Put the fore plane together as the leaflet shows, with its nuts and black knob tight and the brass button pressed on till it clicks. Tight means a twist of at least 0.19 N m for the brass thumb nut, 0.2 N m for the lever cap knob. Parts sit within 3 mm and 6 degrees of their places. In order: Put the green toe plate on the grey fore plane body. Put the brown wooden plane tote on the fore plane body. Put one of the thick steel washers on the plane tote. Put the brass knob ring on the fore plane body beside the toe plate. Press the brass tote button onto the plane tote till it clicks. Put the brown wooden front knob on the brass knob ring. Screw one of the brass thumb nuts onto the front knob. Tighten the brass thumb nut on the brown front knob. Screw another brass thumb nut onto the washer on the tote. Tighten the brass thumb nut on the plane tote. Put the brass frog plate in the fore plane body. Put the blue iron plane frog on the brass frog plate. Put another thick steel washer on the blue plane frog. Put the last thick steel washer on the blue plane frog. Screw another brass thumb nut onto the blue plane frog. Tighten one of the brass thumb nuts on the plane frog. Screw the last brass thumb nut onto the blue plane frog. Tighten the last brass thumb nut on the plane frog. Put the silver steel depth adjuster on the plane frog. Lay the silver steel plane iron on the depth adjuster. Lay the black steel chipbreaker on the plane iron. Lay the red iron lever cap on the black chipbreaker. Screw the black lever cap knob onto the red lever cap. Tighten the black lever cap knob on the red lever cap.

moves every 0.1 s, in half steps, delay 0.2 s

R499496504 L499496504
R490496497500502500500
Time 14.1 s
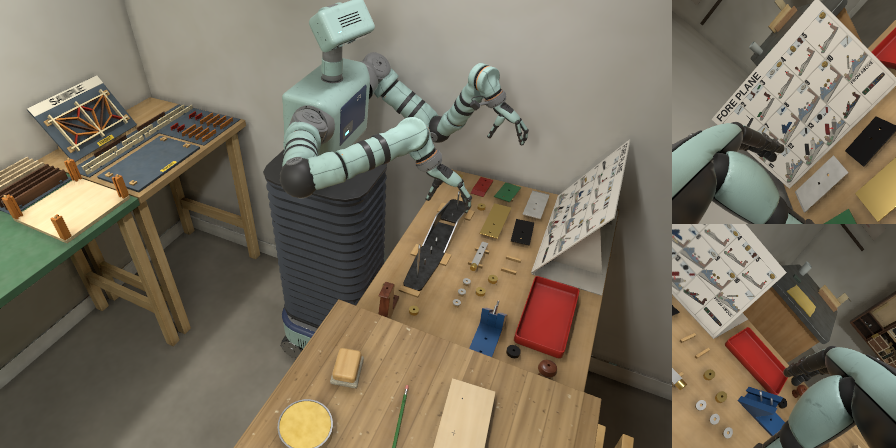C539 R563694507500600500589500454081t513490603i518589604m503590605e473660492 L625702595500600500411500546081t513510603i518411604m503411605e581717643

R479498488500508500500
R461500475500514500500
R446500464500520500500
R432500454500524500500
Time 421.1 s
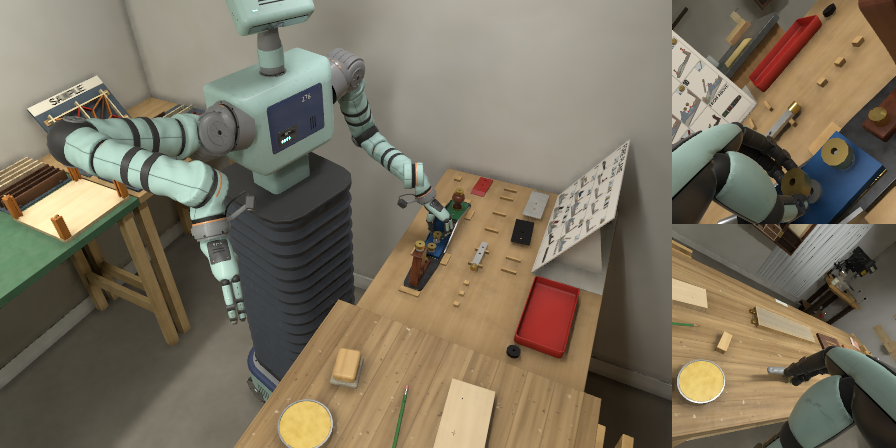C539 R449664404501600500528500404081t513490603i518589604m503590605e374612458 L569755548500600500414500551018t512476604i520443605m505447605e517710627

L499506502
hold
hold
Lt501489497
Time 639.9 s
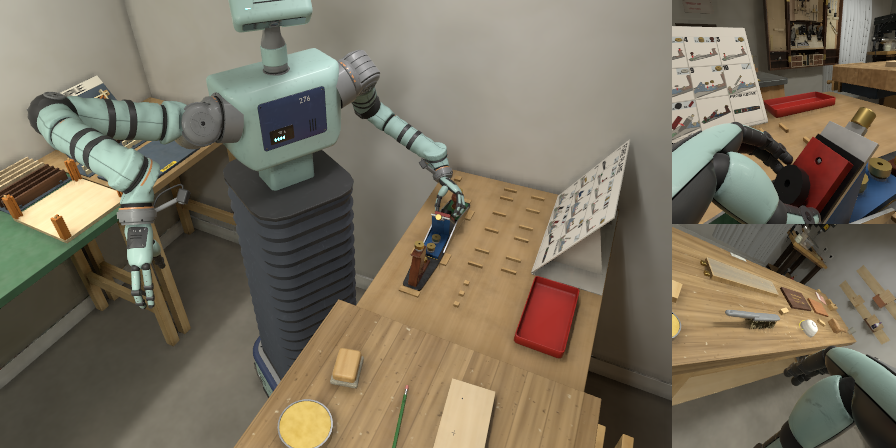C539 R410663414501600500502500400081t513490603i518589604m503590605e353612485 L578750567467571438419512557045t514490604i520432605m505432605e520693644

L512478516t499503500i500497500m500497500
L523462515t499509500i500492500m500491500
L535448510t500514500i500486500m500486500
L550434508t500516500i500487500m500484500
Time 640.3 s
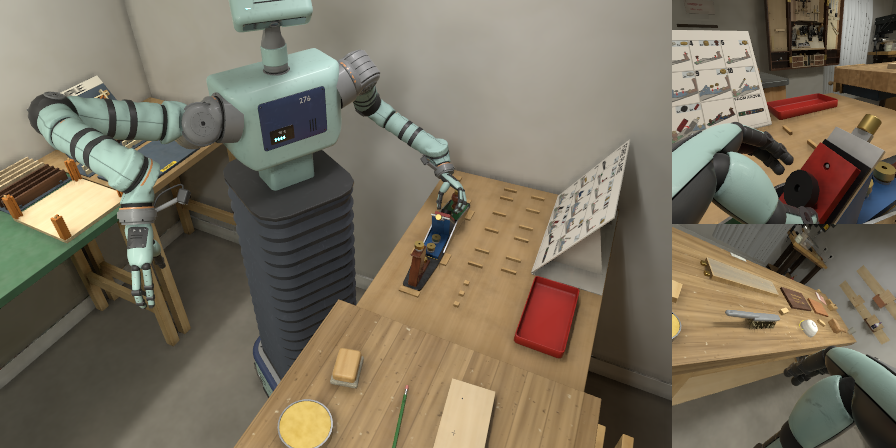C539 R410663414501600500502500400081t513490603i518589604m503590605e353612485 L582743570467571438419512557053t513494605i520428605m506428605e522689647

L560424502i500491500m500489500
L563422499i500494500
L560424500t500501500
L552430500
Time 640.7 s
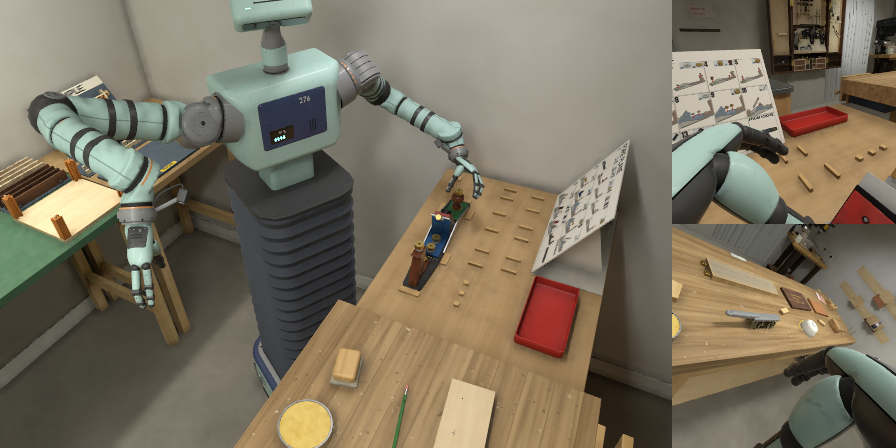C539 R410663414501600500502500400081t513490603i518589604m503590605e353612485 L593729571467571438419512557079t513507604i520416605m506415605e532681650

L544440500
L535450500
L527460499
L521472500
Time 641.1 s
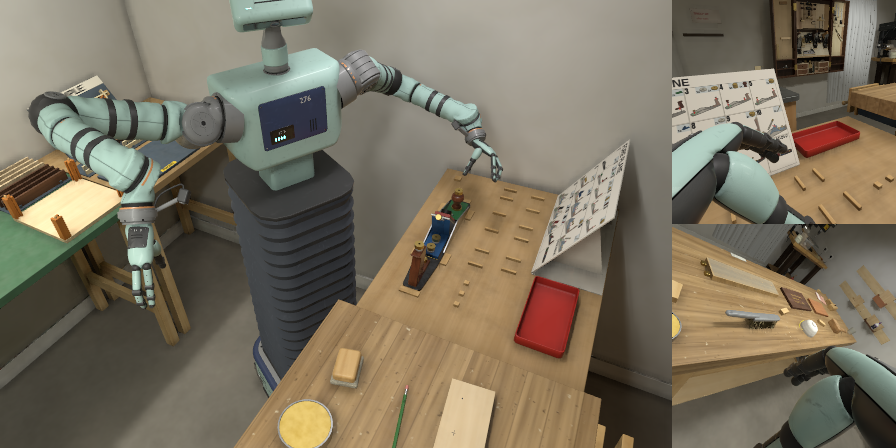C539 R410663414501600500502500400081t513490603i518589604m503590605e353612485 L603716571467571438419512557080t513507604i520414605m506414605e540674651

L513482499
L506490500
hold
hold
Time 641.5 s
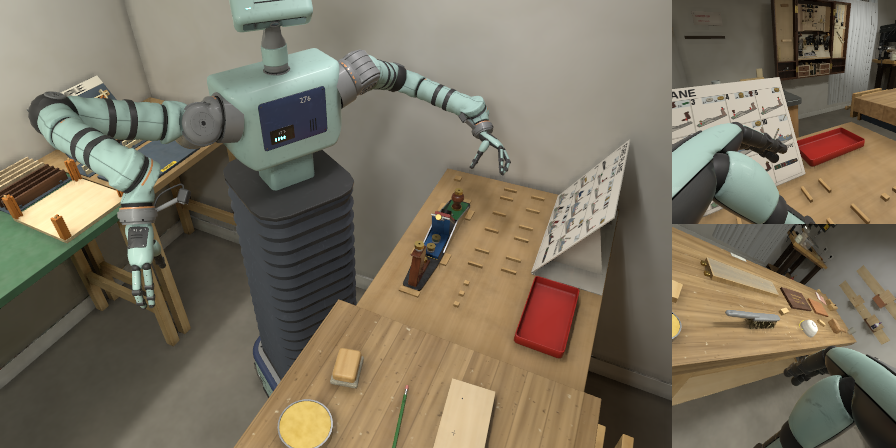C539 R410663414501600500502500400081t513490603i518589604m503590605e353612485 L607712572467571438419512557080t513507604i520414605m506414605e543672651

hold
hold
hold
L498498499
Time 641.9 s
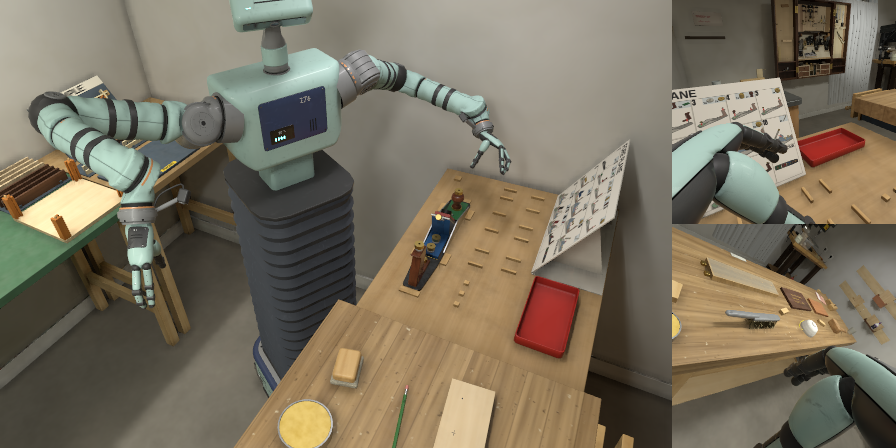C539 R410663414501600500502500400081t513490603i518589604m503590605e353612485 L607712572467571438419512557080t513507604i520414605m506414605e543672651

hold
hold
hold
hold
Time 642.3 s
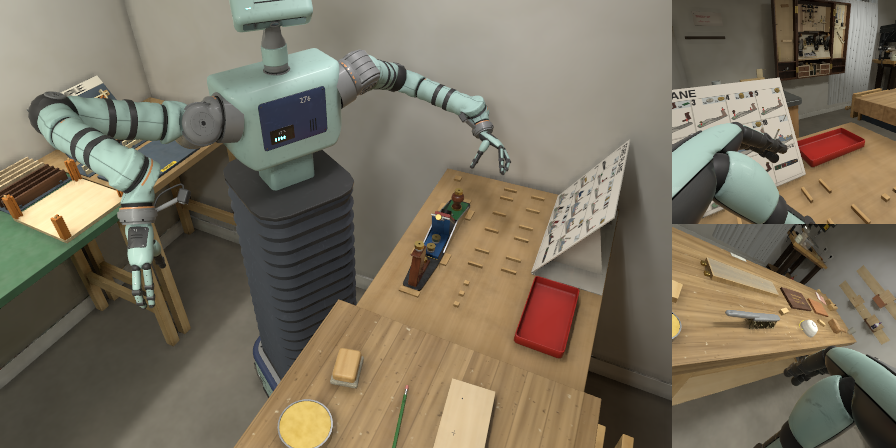C539 R410663414501600500502500400081t513490603i518589604m503590605e353612485 L607712572467571438419512557080t513507604i520414605m506414605e543672651

done
